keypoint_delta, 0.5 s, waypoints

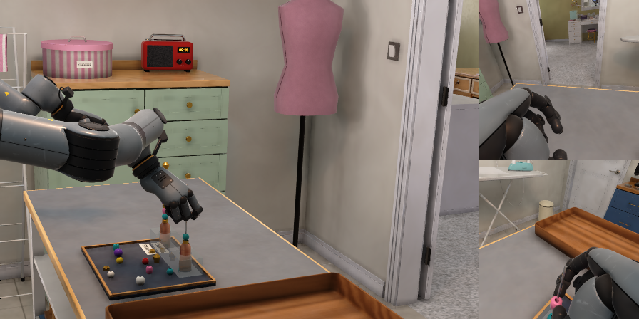R -103 504 1500, 25 90 36, 70 9 -71, 2, tips 17 32 108, 25 57 109, 6 44 68, -13 41 60. L -352 427 1810, 42 87 -27, -56 1 -83, 10, tips 17 -28 107, 26 -64 109, 6 -44 75, -13 -40 66. Base. Camera 640, 1 23 97, 100 -4 0

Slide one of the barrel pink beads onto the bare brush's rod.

R500533501503501496497500502t500500500i500500500m500500500r500500500 L500500500497501497502501505t500500500i499500500m500500500r500500500 B500500500
